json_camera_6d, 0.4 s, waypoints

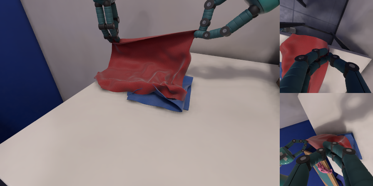R 144 -145 312, -63 40 67, 45 89 -10, 0, tips 0 3 142, 12 0 146, -12 3 148. L -81 -177 419, 9 77 63, 19 -63 75, 0, tips 0 6 146, 12 -5 147, -12 -4 148. Base. Head 26 35. Camera 191, 0 -81 -58
{"right": {"position": [0.144, -0.145, 0.312], "rotation": [0.632, -0.235, 0.738, 0.449, 0.888, -0.101], "gripper": 0.000, "thumb": [0.000, 0.003, 0.142], "index": [0.012, 0.000, 0.146], "middle": [-0.012, 0.003, 0.148]}, "left": {"position": [-0.081, -0.177, 0.419], "rotation": [-0.977, -0.055, 0.206, 0.193, -0.635, 0.748], "gripper": 0.000, "thumb": [0.000, 0.006, 0.146], "index": [0.012, -0.005, 0.147], "middle": [-0.012, -0.004, 0.148]}, "base": [0.000, 0.000, 0.000], "head": [0.451, 0.618]}

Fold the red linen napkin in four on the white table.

{"right": {"position": [0.134, -0.123, 0.302], "rotation": [0.632, -0.235, 0.738, 0.449, 0.888, -0.102], "gripper": 0.000, "thumb": [0.000, 0.019, 0.132], "index": [0.012, -0.016, 0.136], "middle": [-0.012, -0.017, 0.136]}, "left": {"position": [-0.090, -0.159, 0.410], "rotation": [-0.977, -0.055, 0.206, 0.193, -0.635, 0.748], "gripper": 0.000, "thumb": [0.000, -0.006, 0.140], "index": [0.012, 0.004, 0.143], "middle": [-0.012, 0.007, 0.143]}, "base": [0.000, 0.000, 0.000], "head": [0.451, 0.618]}
